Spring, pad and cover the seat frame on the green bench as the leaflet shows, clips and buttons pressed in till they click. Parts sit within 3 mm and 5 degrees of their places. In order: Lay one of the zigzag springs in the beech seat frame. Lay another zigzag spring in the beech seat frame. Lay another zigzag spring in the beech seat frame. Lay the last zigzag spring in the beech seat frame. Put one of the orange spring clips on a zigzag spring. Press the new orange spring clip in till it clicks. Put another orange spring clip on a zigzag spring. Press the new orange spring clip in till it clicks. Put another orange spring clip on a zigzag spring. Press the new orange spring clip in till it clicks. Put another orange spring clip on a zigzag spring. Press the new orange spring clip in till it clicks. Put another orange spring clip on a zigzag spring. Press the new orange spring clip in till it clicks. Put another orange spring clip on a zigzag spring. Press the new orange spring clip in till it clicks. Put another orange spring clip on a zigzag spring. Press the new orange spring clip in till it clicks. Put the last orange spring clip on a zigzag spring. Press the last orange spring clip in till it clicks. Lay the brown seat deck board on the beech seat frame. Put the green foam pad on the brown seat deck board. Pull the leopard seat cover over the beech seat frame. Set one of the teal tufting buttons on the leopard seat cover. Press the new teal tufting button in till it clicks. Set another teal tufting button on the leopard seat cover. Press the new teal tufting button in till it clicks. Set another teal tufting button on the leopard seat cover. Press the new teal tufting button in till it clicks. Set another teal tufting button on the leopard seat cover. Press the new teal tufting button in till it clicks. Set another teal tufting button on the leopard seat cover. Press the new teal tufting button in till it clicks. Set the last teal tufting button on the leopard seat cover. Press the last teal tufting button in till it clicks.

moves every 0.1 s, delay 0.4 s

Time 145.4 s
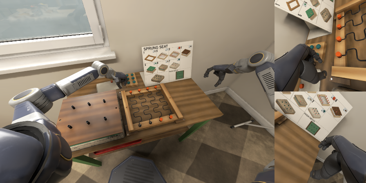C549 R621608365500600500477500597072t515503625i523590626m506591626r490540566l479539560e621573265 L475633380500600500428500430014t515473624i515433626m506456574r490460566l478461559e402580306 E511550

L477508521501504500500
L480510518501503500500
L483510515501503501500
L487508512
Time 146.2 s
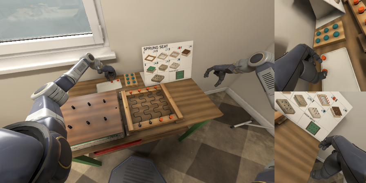C550 R621608365500600500477500597072t515503625i523590626m506591626r490540566l479539560e621573265 L452638404500600500418500442014t515473624i515433626m506456574r490460566l478461559e415581316 E511550

hold
hold
L501499498
L501499497
hold
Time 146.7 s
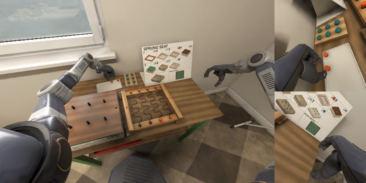C550 R620608365500600500477500597072t515503625i523590626m506591626r490540566l479539560e621573265 L449639406500600500418500443014t515473624i515433626m506456574r490460566l478461559e418580318 E511550

hold
hold
L500505499
L500511498
L500512498
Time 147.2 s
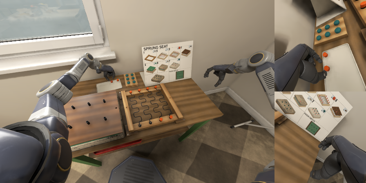C550 R620608365500600500477500597072t515503625i523590626m506591626r490540566l479539560e621573265 L450639406500600500418500443014t515473624i515433626m506456574r490460566l478461559e418580317 E511550

L500510499501500501500
L500508499
L500505498
hold
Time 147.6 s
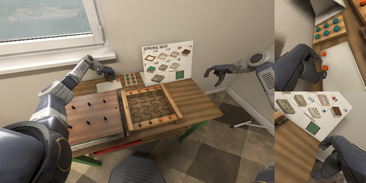C550 R620608365500600500477500597072t515503625i523590626m506591626r490540566l479539560e621573265 L450643406500600500418500443014t515473624i515433626m506456574r490460566l478461559e419582317 E511550

L500500499
hold
hold
hold
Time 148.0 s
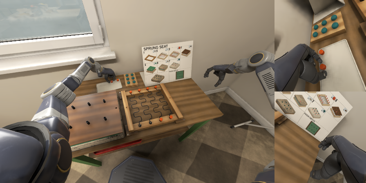C550 R620608365500600500477500597072t515503625i523590626m506591626r490540566l479539560e621573265 L450646406499600500418500443014t515473624i515433626m506456574r490460566l478461559e420583317 E511550

hold
Lt500495500i500505500
L500500498
Lt500495500i500506500
Lt500496500i500506500
Lt500496500i501506500
Lt500497499i501504499
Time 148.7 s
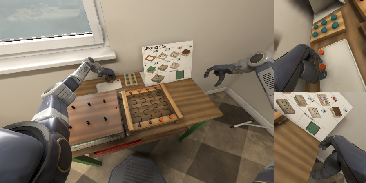C550 R620608365500600500477500597072t515503625i523590626m506591626r490540566l479539560e621573265 L450646406499600500418500443013t515473624i515434626m506456574r490460566l478461559e420583317 E511550

Lt500493498i501508497m500500498r500500498l501500498
L499499499t501488496i502511495m500500497r500500497
L500495499m500500497r500500497l501499497
L501490498t501487496i501511497m500500497r500500497
